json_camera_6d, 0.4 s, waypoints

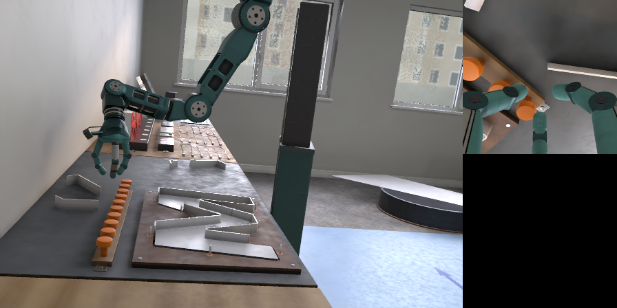R -362 52 1357, -10 98 19, -36 -22 91, 37, tips 0 -27 153, 23 13 153, -23 13 153. Base. Camera 422, 11 -98 -19
{"arm": {"position": [-0.362, 0.052, 1.357], "rotation": [-0.927, -0.025, -0.374, -0.361, -0.218, 0.907], "gripper": 0.037, "thumb": [0.000, -0.027, 0.153], "index": [0.023, 0.013, 0.153], "middle": [-0.023, 0.013, 0.153]}, "base": [0.000, 0.000, 0.000]}

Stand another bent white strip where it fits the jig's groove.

{"arm": {"position": [-0.442, 0.051, 1.392], "rotation": [-0.962, -0.062, -0.265, -0.247, -0.208, 0.947], "gripper": 0.037, "thumb": [0.000, -0.027, 0.152], "index": [0.023, 0.013, 0.153], "middle": [-0.023, 0.013, 0.153]}, "base": [0.000, 0.000, 0.000]}
